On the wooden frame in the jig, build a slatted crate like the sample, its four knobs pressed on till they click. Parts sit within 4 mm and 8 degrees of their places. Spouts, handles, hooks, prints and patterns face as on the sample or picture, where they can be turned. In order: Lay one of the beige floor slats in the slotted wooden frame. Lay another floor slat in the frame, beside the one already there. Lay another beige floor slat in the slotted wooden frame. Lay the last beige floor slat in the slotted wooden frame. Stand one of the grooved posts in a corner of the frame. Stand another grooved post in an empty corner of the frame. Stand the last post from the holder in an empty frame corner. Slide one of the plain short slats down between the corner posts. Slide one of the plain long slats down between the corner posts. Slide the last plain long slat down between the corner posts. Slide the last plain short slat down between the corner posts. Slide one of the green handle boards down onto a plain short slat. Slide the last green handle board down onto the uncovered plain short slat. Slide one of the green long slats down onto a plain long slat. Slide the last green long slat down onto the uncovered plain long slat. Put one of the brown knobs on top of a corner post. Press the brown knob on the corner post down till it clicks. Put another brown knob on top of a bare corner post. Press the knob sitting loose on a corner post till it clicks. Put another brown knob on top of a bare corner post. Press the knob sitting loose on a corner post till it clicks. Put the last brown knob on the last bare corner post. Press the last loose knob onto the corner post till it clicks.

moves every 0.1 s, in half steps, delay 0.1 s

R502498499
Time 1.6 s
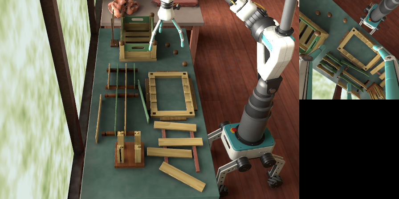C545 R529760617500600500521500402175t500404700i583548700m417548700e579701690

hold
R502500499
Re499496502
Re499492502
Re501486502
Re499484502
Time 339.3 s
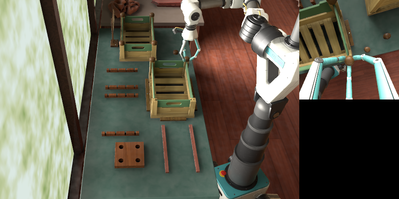C545 R563800634500600500567500574028t500480699i518510699m483510699e645725670

hold
Rt500504499i491495497m508496497
Rt500502499i494497498m505497498
Rt500501500i497499500m502499500
Rt500501500i500501500m500501500
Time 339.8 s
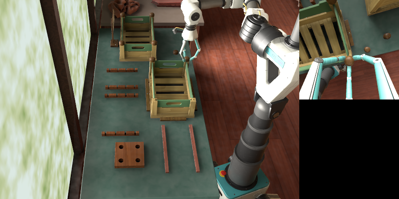C545 R563800634500600500567500574028t500480699i518510699m483510699e645725670

Rt500499500i501501500m499501500
Rt500498500i502501500m499501500
Rt500498500i502501500m498501500
Rt500496500i503502500m497502500
Rt500494500i504503500m495503500
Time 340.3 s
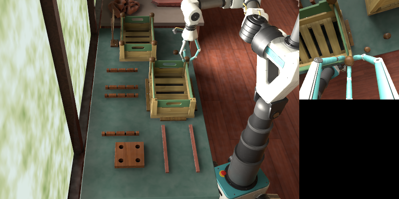C545 R563800634500600500567500574032t500478699i520511699m481511699e645725670

Rm495502500
hold
R501494498i501501500
R501486498
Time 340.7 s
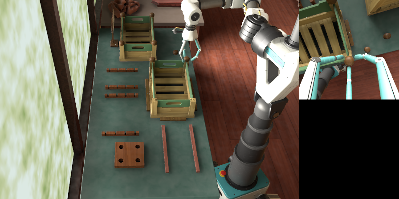C545 R563800634500600500567500574044t500472699i524514699m475514699e645725670

R501476498
R501466496
R501462496
R501466496e500504500
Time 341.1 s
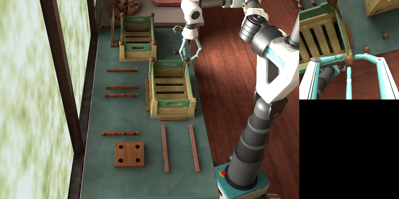C545 R563797634500600500567500574044t500472699i525514699m475514699e645725670

R499476498e502506501
hold
hold
hold
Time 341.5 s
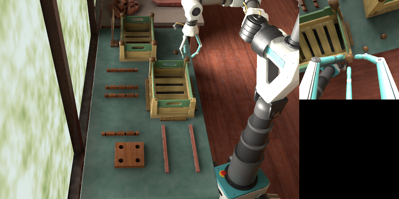C545 R563793634500600500567500574044t500472699i525514699m475514699e645725670

R501498498t500501500i499499500m502499500
R500500500t500504500i497498500m504498500
hold
Rt500504500i497498500m504498500
R501500498t500504500i497498500m504498500
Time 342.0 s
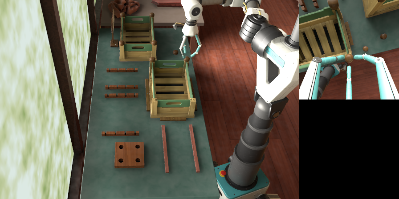C545 R563793635500600500567500574036t500476699i522513699m479512699e645725670

Ri497498500
Rt500504501i497498501m504498501
Rt500504501i497498501
R501500496t500504500i496498500m504498500
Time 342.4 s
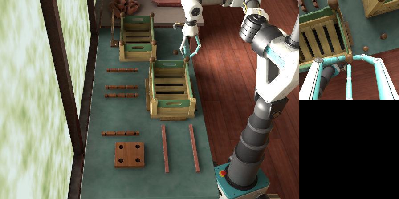C545 R563793635500600500567500574028t500480700i519511699m483510700e645725670

Rt500506500i495497500m505497500
Rt500506500i495497500m505497500
R501500498t500505500i496498500m505497500
Rt500505500i495497500m505497500
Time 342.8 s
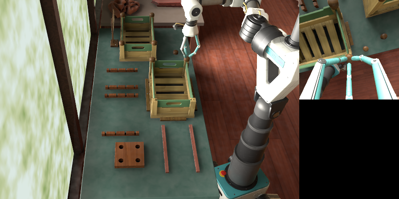C545 R563794634500600500567500574013t500488700i512507700m489506700e645725670

Rt500505500i495497500m505497500
R501500498t500505500m505497500
Rt500505500i495497500m505497500
R501502498t500505500i495497500m504497500
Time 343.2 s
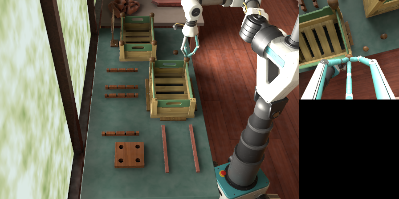C545 R563794635500600500567500574002t500493700i508504700m494503700e645725670

R501504498i495497500
R501508498t500505498i495497498m507496497
R501510498t500506498i493496497m508495497
R500512500t500507498m508495497
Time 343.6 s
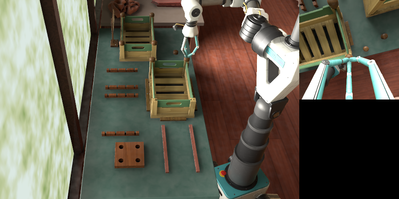C545 R563795634500600500567500574000t500495700i506503700m495503700e645725670

R500516500t500511496i487493495m513492495
R500520500t500520491i475486487m525485487
R499524502t500529486i464480479m536479479
R499526502500500500500
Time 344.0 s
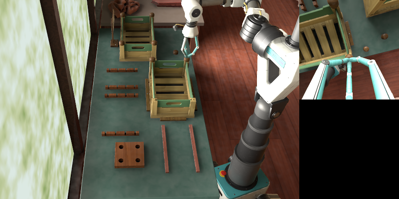C545 R563795634500600500567500574000t500496699i505503699m497503699e645725670

R499528502
R501532504i466480481m534479480
R501536504
hold
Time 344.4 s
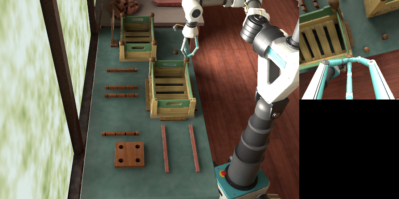C545 R563795634499600500567501574000t500497699i504503699m497503699e645725670

hold
hold
R501516502501500498500t500523489i471483484m529482484e502508499
R501500498500500500500t500504496i490495494m509494494e505510497
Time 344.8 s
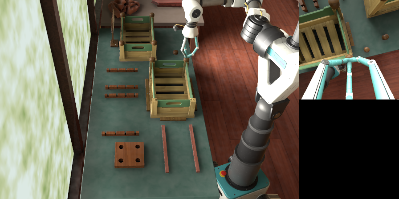C545 R563795634499600500567501574000t500496699i504502698m497502698e645725670

R501488496t500482500i513508500m486507500
R501476498t500475501i521513501m477513501
R503460505i520513502
R504456520
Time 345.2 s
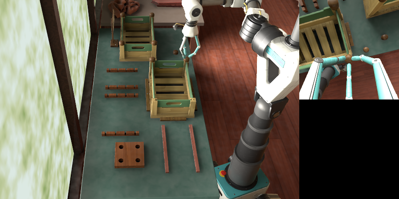C545 R563794635499600499567502574032t500475699i519511699m481511699e646726670

R507476554e525502493
R509506588501500498500e540506491
R509548609e539510489
R511580610e533512489
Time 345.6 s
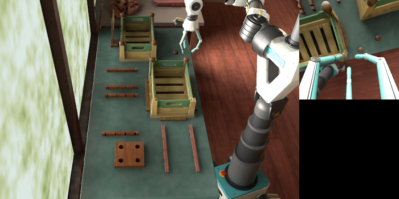C545 R564792647499600499567501574047t500470699i525515699m474515699e651726668

R508606586502500499500e521516492
R507616561e511526493
R504612535e499526496
R503596518e495526496
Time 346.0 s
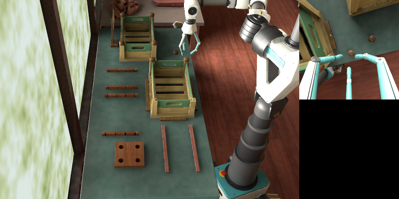C545 R565811659500600500567500574047t500470699i526515699m474515699e654729667

R502572507
R500548500
R501526498
hold
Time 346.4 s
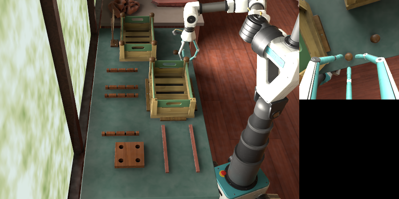C545 R565821661500600500567500574047t500470699i526515699m474515699e653731667

hold
hold
R499508498
R499518498
R499530498e492514500
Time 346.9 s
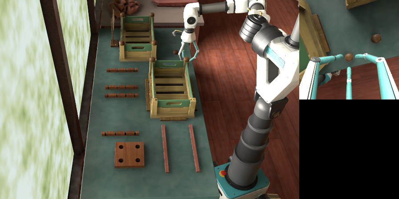C545 R565822661500600500567500574047t500470699i525515699m474515699e653731667

R499534498e492516500
R501530498e494516498
R501522496
hold
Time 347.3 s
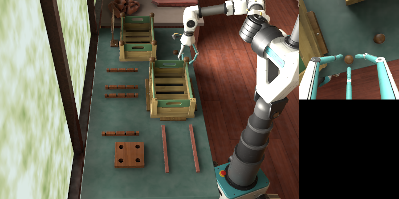C545 R565828661500600500567500574047t500470699i525515699m474515699e652733667

R501504496
hold
hold
hold
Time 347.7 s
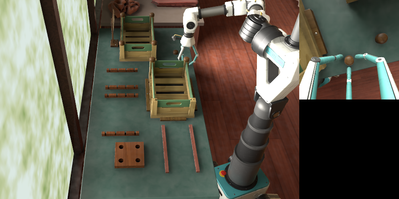C545 R565829660500600500567500574047t500470699i525515699m474515699e652733667

Rt500504500i496498500m504498500
hold
Rt500504500i496498500
Rt500504500i497498500m504498500
Rt500504500i497498500
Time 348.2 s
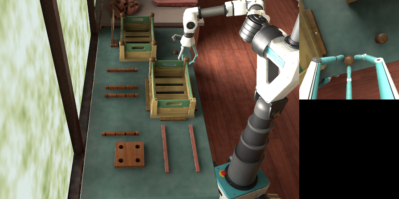C545 R565829660500600500567500574037t500475699i521513699m479512699e652733667

Rt500504500i497498500m503498500
Rt500504500i497498500m503498500
Rt500504500i496498500m504498500
Rt500501500i498499500m501499500
Rt500505499i493496498m507496498
Rt500508497i490493496m510494496
hold
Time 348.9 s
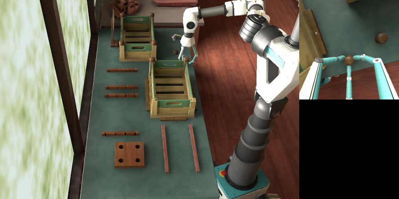C545 R565829660500600500567500574029t500479700i518511699m482511699e652733667

hold
Rt500507498
Ri491495497
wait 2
R501486498
R501472496
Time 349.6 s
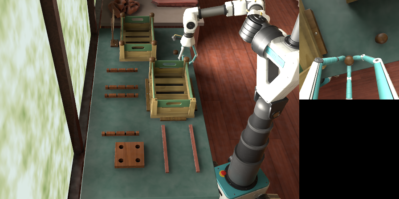C545 R565829660500600500567500574028t500480699i518511699m482510699e652733667

R500446494e506488502
R499422489500498500500e508484502
R497392480e505476504
R495372467500496500500e500470506
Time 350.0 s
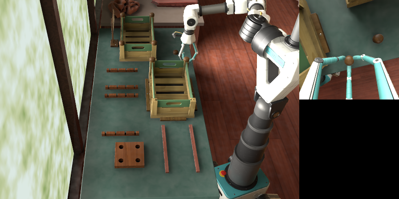C545 R565820660499600500567500575028t500480699i518511699m482510699e654730667

R491364447500492500500e489470509
R489368426501490498500e473476513
R487384404501486498500e458482515
R486400385501484498500e440480518
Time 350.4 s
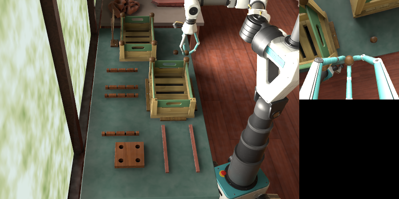C545 R564801653499600500564500577028t500480699i518511699m482510699e653727668

R485422368500482500500e428482518
R488442357500480500500e413484518
R491460349498478499500e398488513
R493474348499478498500e382486511
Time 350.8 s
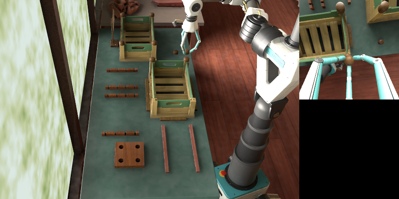C545 R561785630499600501555500584028t500480699i518511699m482510699e637723671

R496486344499478498500e372480508
R500496346498478499500e361474496
R505502345498478499500e352470487
R509504344498478499500
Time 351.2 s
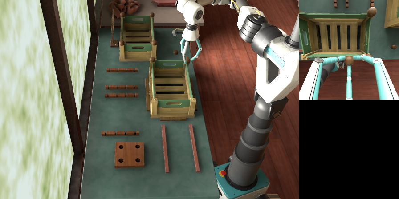C545 R561783607500600501545499589028t500480699i518511699m482510699e620720672

R513506343498478499500
R517508344498478499500
R519512351498480499500
R521514360498480499500
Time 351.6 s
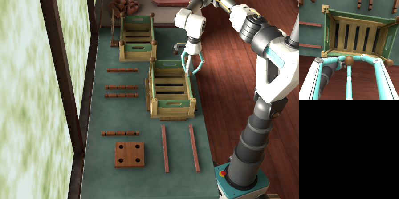C545 R562785582500600501533499594028t500480699i518511699m482510699e589713665

R521518379498484499500e367474406
R521522402498486501500e398482415
R516522432
R513522458499494502500
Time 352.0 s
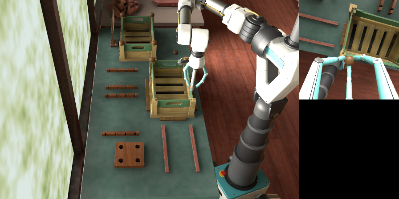C545 R565788561500600501524499597028t500480699i518511699m482510699e562707647

R508514479
R504508493500498500500
hold
R502498499498500499500
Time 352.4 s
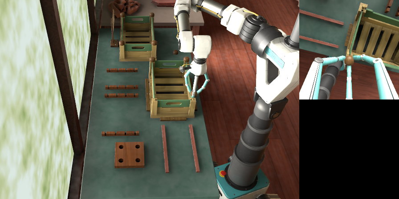C545 R566791555499600501521500598028t500480699i518511699m482510699e555707641

hold
hold
R502512499
R502526499
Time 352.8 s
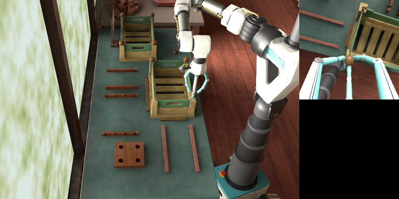C545 R566791555500600500521500598028t500480699i518511699m482510699e556707642

R502534499
R502530499500498500500
R502524499
R502518499
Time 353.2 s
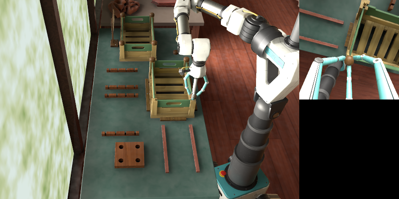C545 R566796555500600500521500598028t500480699i518511699m482510699e555709642

R502510499
Ri491494496
hold
hold
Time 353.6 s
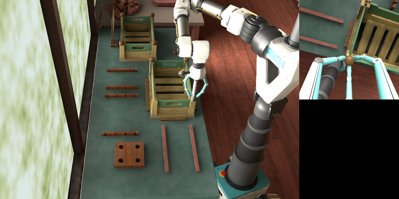C545 R566798555500600500520500598028t500480699i518511699m482510699e555710641

hold
hold
R504498499
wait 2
R504500499
R505502497
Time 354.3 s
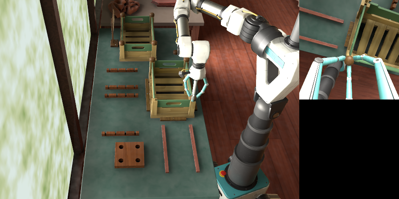C545 R566798555500600500520500598028t500480699i518511698m482510699e555710641

R503506497
R502506499
R502504499
hold
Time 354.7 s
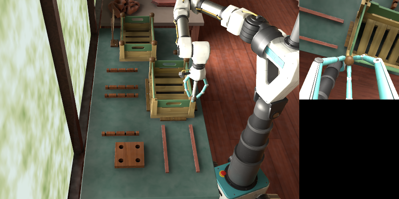C545 R566799555500600500520500598028t500480699i518511698m482510699e555711641

hold
R502500499t500503499i495497499m504497499
R502498499t500499500i500500501m500500501
Ri501500500m499500500
Rt500499500i501501500m499501500
Rt500498500i502501499m498501499
Rt500497500i502501500m498501500
Rt500495500i504502500m496502500
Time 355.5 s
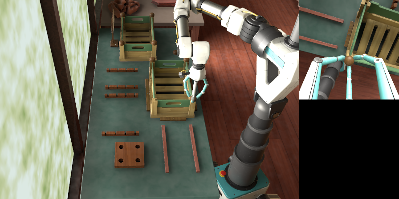C545 R566799555500600500520500598033t500477699i520512698m480512699e555711641

Rt500495501i504502501m496502501
hold
R505492497i502501501
R504486499m499501500
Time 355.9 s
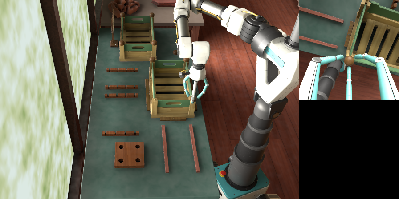C545 R566799555500600500520500598043t500471700i524514699m476514699e555711641

R502474499
R502466499
R503466497
R503470497
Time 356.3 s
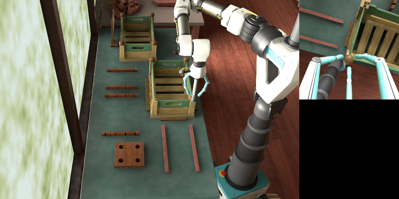C545 R566795555500600500520500598044t500471700i525514700m475515699e556709642

R502480499
hold
hold
hold
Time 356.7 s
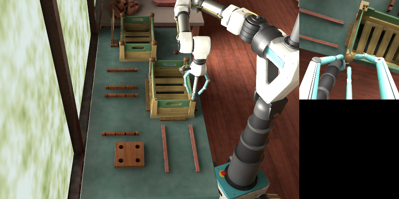C545 R566793555500600500520500598044t500472700i524514700m475515699e556709642

Rt500501500i499500500
Rt500506500i496497500m504497500
R501500498
Rt500506500i496497500m504497500
Rt500506500i495498500m504498500
R502500499t500506500i495498500m504498500
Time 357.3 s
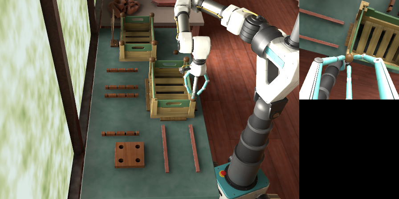C545 R566793555500600500520500598033t500478700i520511700m479512699e556709642

Rt500506500i495498500m504498500
R502502499t500506500i496497500m504498500
Rt500506500i496497500m504498500
Rt500506500i496497500m504498500
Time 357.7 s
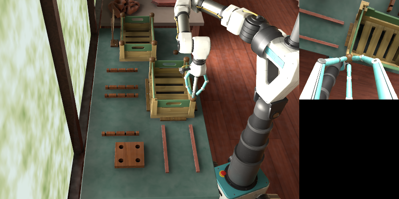C545 R566793555500600500520500598017t500488700i514508700m485509699e556709642

R503500497t500506500i496498500m504498500
Rt500506500i496498500m504498500
R503502497t500506500i496498500m504498500
R502502499i496498500m504497500
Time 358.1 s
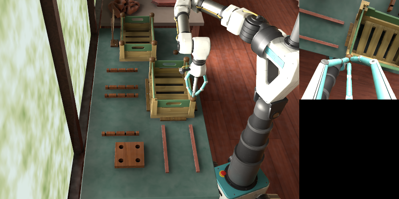C545 R566794555500600500520500598006t500494700i509505700m489506699e556709642

R504506499i496498500m504497500
R504506499i495497500m504497500e506496508
R504508499i495497500m504497500
R502510501m505497499
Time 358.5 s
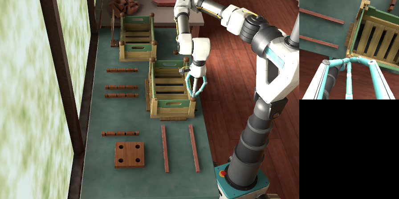C545 R566795555500600500520500598000t500496700i506504700m493504700e556709642

R502514501t500506497i492495496m507496497
R502516501t500516493i479488490m520489491
R500520500t500526488i467481482m531482483
R500522500t500528487i465479480m534481481
